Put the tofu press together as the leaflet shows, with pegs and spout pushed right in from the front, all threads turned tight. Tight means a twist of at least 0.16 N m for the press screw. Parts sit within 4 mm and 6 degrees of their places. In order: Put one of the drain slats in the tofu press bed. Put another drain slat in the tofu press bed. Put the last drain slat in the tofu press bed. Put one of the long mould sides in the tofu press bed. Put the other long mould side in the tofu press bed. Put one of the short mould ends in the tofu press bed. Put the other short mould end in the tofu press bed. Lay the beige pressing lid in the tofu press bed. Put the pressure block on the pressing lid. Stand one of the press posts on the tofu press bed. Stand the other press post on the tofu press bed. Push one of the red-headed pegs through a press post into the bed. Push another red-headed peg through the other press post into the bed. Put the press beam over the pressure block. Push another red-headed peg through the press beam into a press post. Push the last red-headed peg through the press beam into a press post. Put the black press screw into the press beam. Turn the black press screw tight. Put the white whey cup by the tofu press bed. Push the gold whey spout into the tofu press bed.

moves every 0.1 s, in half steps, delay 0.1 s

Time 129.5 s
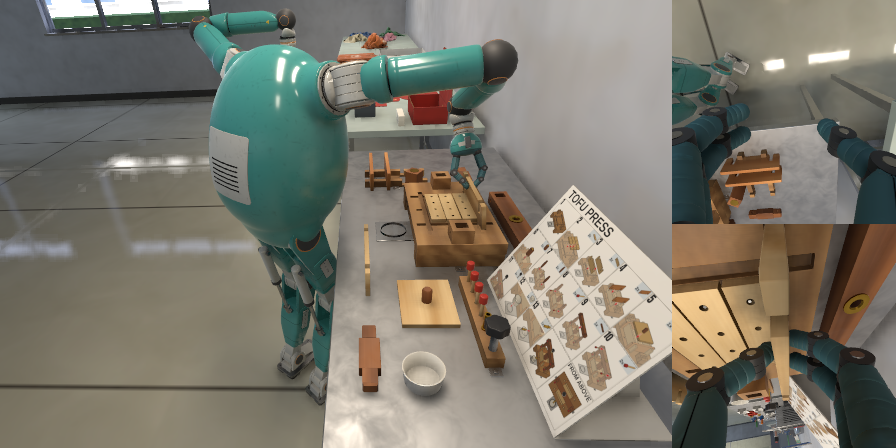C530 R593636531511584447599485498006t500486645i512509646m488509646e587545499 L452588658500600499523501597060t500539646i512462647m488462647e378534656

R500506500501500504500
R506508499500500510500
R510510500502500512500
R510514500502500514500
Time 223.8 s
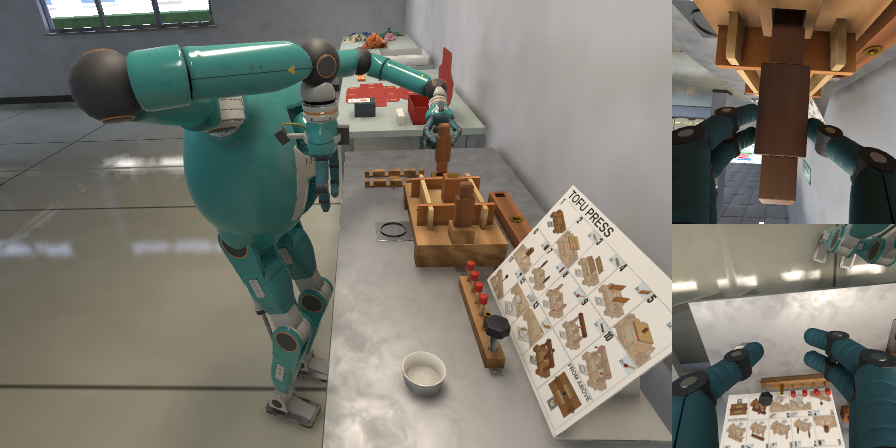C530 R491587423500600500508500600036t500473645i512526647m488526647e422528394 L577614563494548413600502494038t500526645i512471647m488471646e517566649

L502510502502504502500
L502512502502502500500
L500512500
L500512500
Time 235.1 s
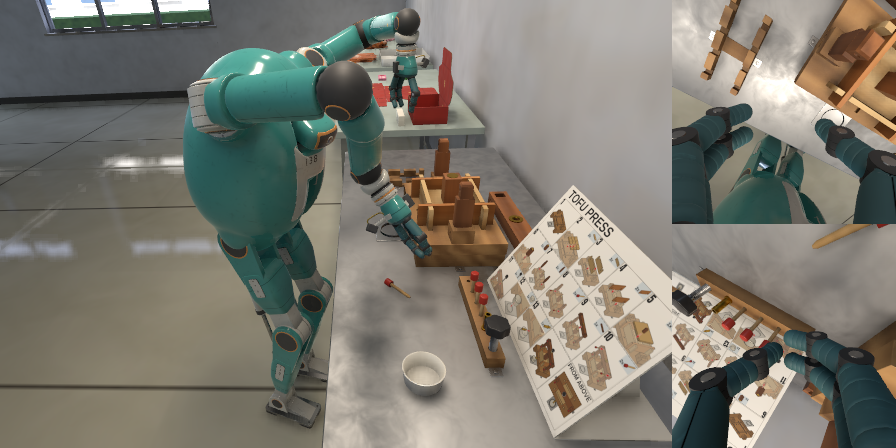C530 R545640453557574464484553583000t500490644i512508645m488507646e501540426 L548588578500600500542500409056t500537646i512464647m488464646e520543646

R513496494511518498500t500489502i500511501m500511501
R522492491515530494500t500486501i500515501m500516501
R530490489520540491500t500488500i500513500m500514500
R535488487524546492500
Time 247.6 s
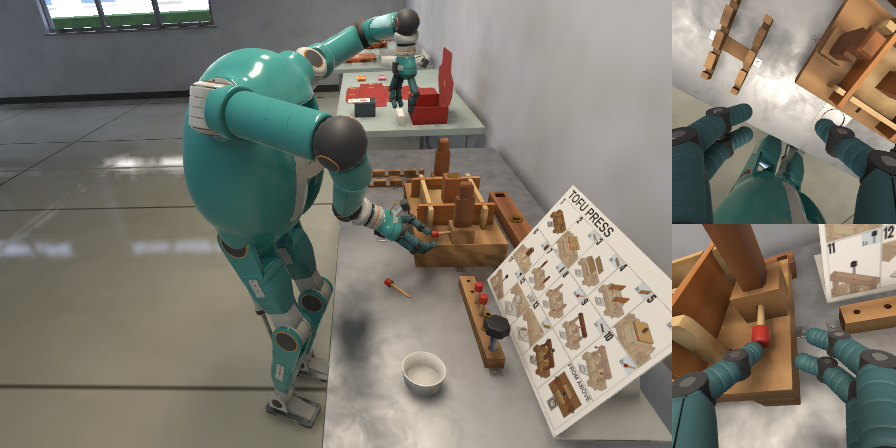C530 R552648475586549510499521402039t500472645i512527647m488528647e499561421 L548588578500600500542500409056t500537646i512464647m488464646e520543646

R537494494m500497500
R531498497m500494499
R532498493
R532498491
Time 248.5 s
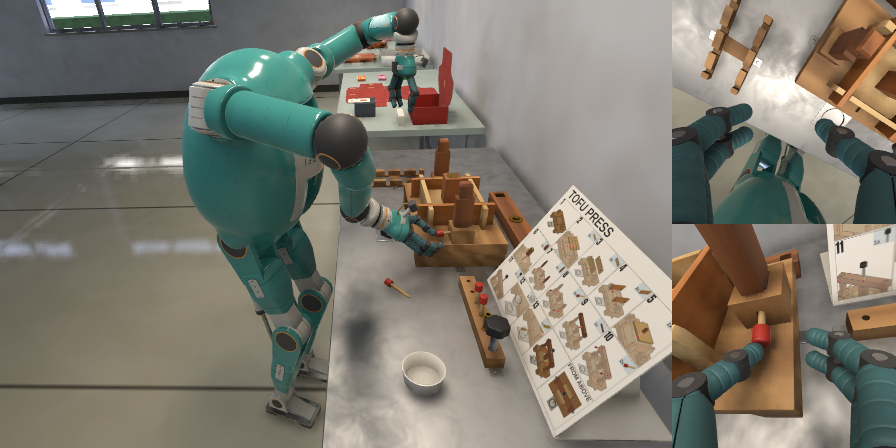C530 R555647476586550513502521402037t500473644i512527647m488527646e499560421 L547587578500600500542500409056t500537646i512464647m488464646e520543646

R511498494500504498500t500498503
R500500498500504500500
R490502500
R488502500t500499500
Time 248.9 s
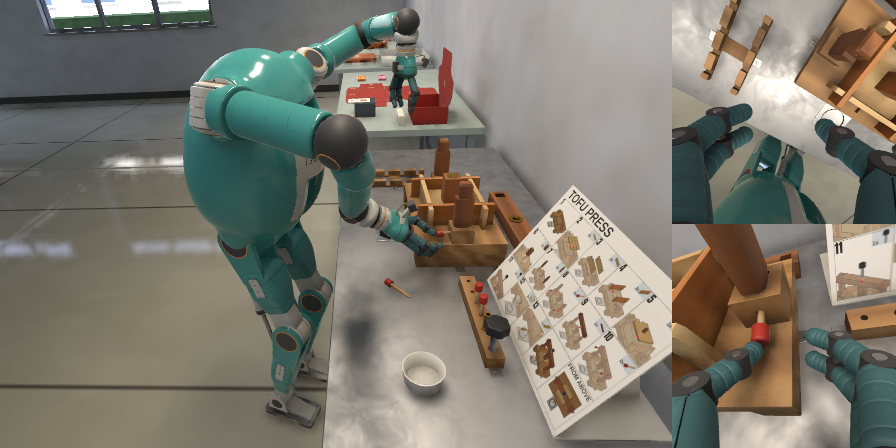C530 R554647475586549512502521402038t500472647i512527647m488527646e499560421 L548588578500600500542500409056t500537646i512464647m488464646e520543646

R490500496498506498500t500500499
Rt500501498
R498500500500502500500
hold
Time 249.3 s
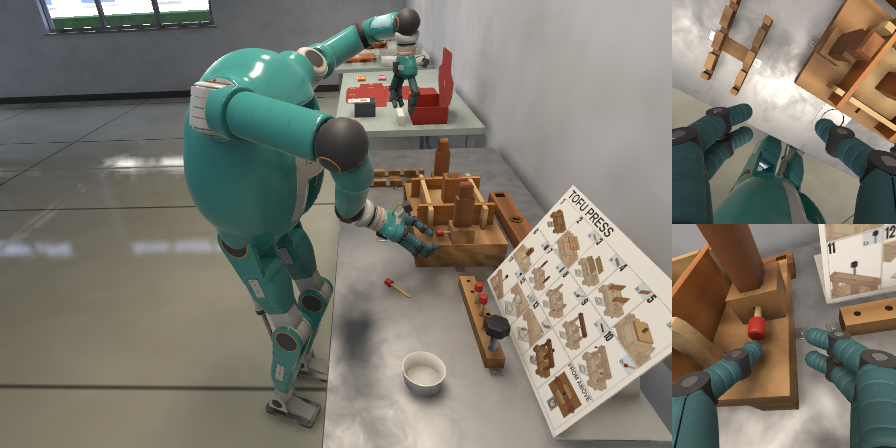C530 R552647475587549509499520402038t500472646i512527647m488527646e499561421 L548588578500600500542500409056t500537646i512464647m488464646e520543646

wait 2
R504500501
R510500500
R512500500
R512498500
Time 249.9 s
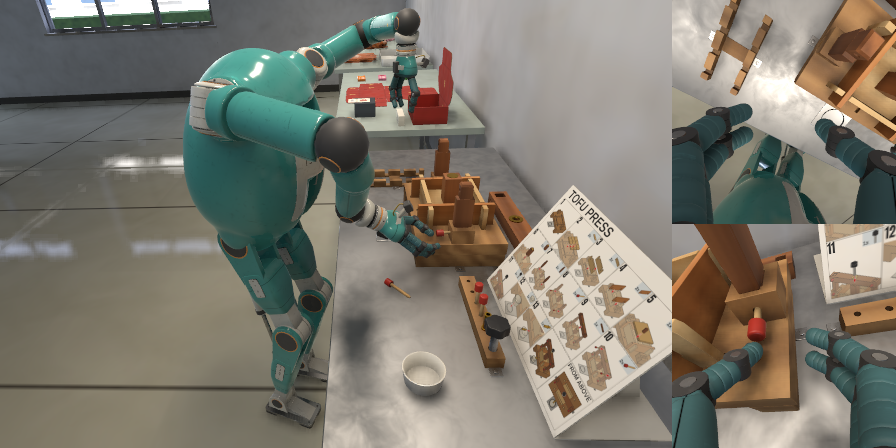C530 R554647475587549509499520402038t500472645i512527647m488527646e499561421 L548588578500600500542500409056t500537646i512464647m488464646e520543646

R510498500
R510500500
R512500500
R512498500
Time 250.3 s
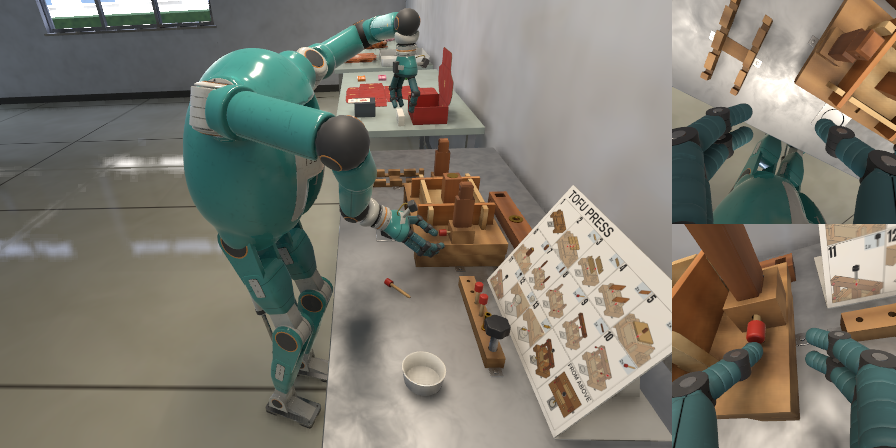C530 R556647475587549509499520402038t500472645i512527647m488527646e500561422 L548588578500600500542500409056t500537646i512464647m488464646e520543646

R510500500
R510500500
R510500500
hold
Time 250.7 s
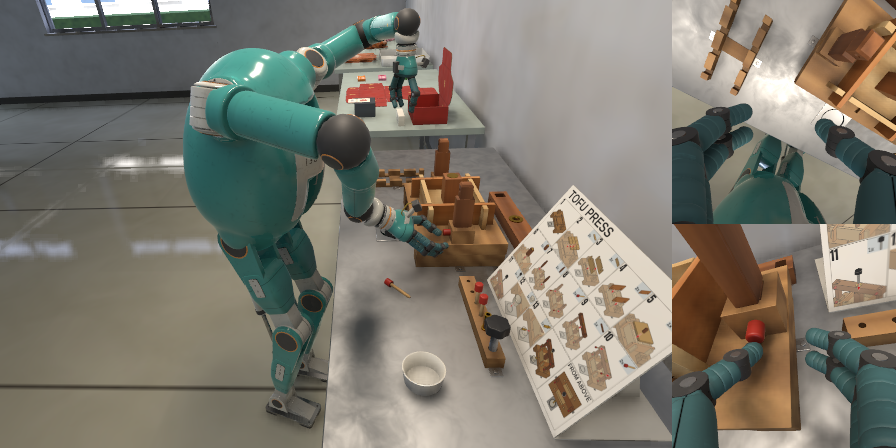C530 R558647475587549509499520402037t500473645i512527647m488527646e500560422 L548588578500600500542500409056t500537646i512464647m488464646e520543646

hold
Rt500499501
hold
R504500499t500498501
R484500499
R464500498502504500500
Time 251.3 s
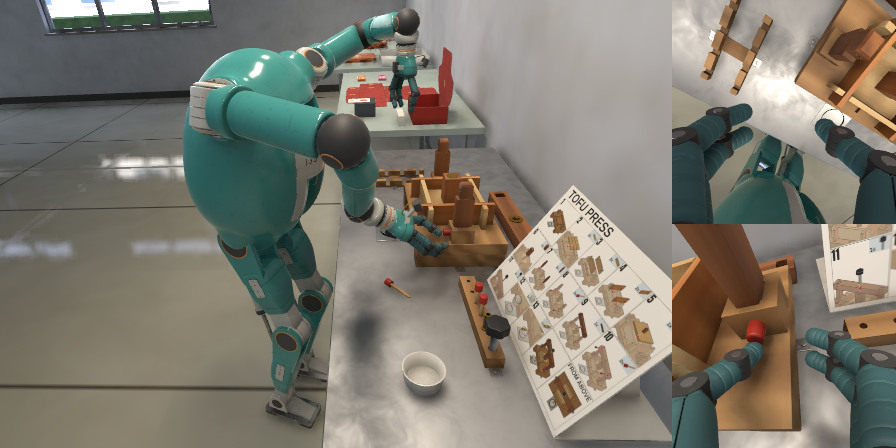C530 R557647475587549510499520402038t500472646i512527647m488527646e500561422 L548588578500600500542500409056t500537646i512464647m488464646e520543646

R454498494512512502500
R462494488524524502500t500502499i500499499
R483492479540540505500m500499500
R506490475552554505500t500501500i500499500
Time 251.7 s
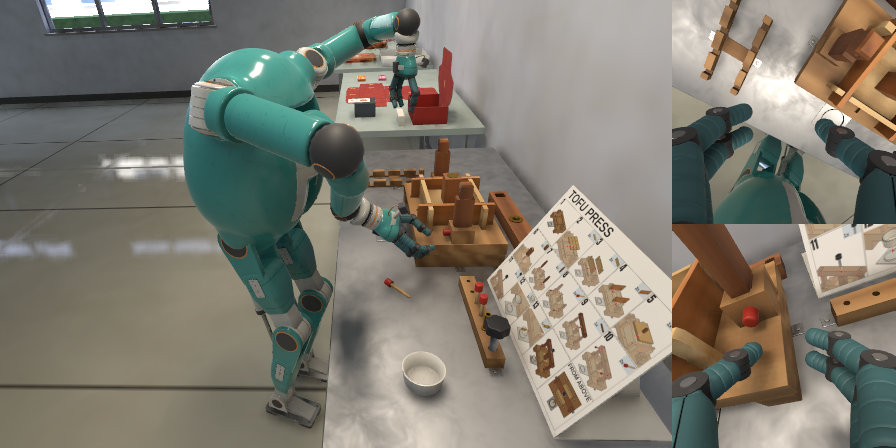C530 R549646472587550503481537409037t500473645i512526646m488527646e495565417 L548588578500600500542500409056t500537646i512464647m488464646e520543646

R517486470558560506500
R519486469558560504500
R519486469559560502500
R519488469559560502500
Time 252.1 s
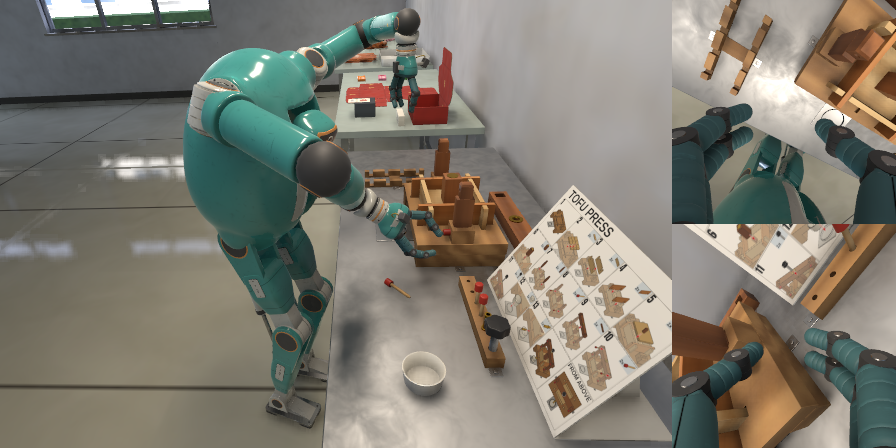C530 R553643465583555486446569451037t500473646i512526647m488526646e490570412 L548588578500600500542500409056t500537646i512464647m488464646e520543646

R519486469557560499500e486516489
R519486469555562497500
R519488471552564492500
R519486471551566488500
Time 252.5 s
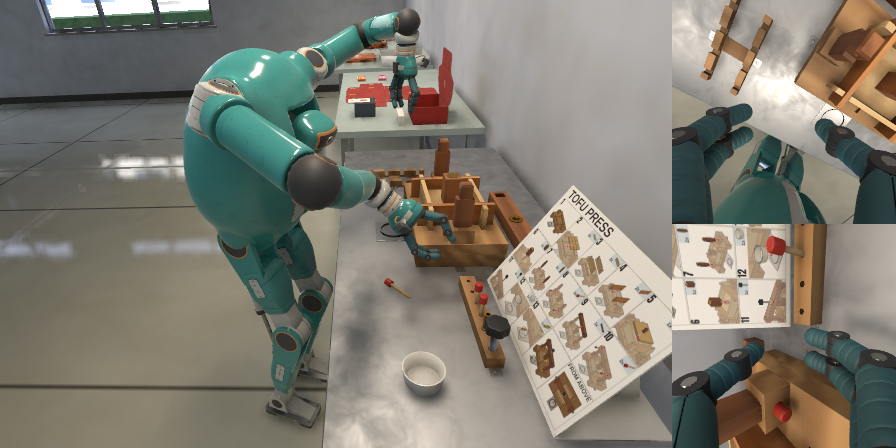C530 R557641458575561473440579512036t500473646i512526647m488526646e486575410 L548588578500600500542500409056t500537646i512464647m488464646e520543646

R519488469549566486500
R519488469547568484500
R519488469544568479500
R519486469540568476500
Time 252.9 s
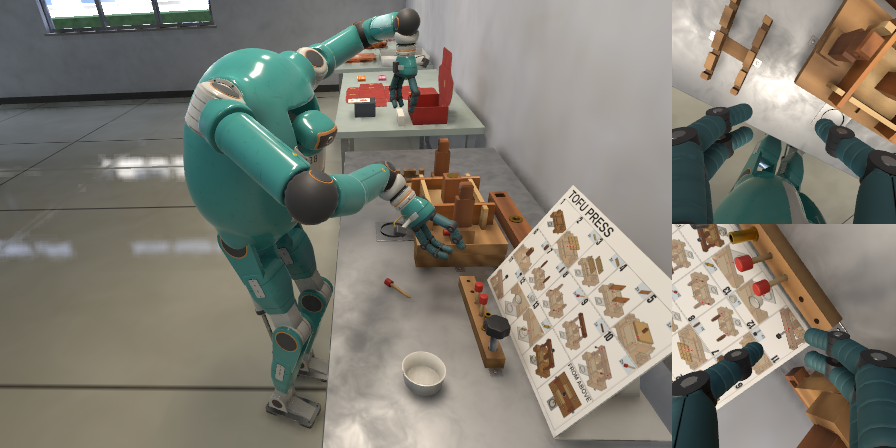C530 R561638450565564460471570565036t500473646i512526647m488526646e485583411 L548588578500600500542500409056t500537646i512464647m488464646e520543646

R519486469539568472500
R519488469537570470500
R519488469536570467500
R519488469533568463500
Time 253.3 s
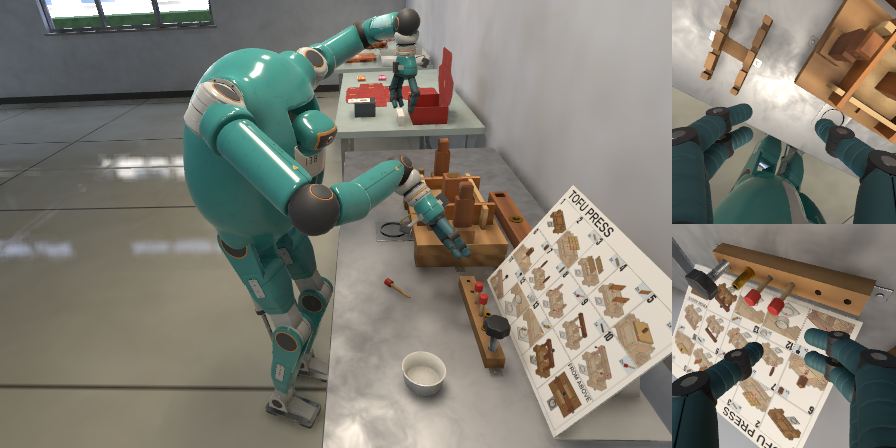C530 R565635443555564447525548584036t500473646i512526647m488526646e486591417 L548588578500600500542500409056t500537646i512464647m488464646e520543646

R519490469533568463500
R521488469531570463500
R519492469528568464500e516518535
R517502472526560468500
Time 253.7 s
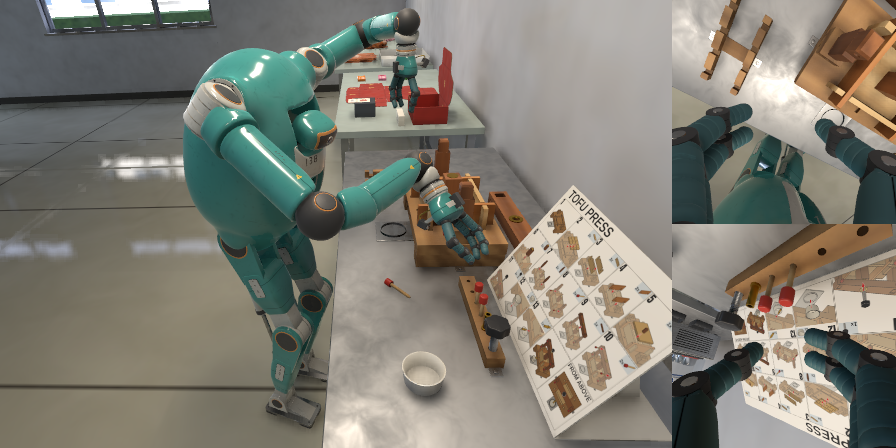C530 R569633436542564436575516564036t500473646i512526647m488526646e488597424 L548588578500600500542500409056t500537646i512464647m488464646e520543646

R513518480518542477500
R506532489511524486500
R503522496503510492500
hold
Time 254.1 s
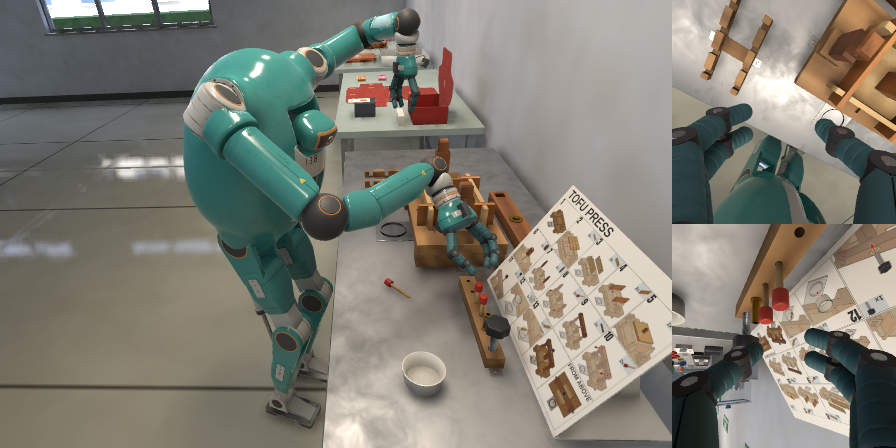C530 R570638433535565433588500547036t500473646i512526647m488526646e489601428 L548588578500600500542500409056t500537646i512464647m488464646e520543646

R500500500
hold
R500504500
R498518500
R494536501500502500500
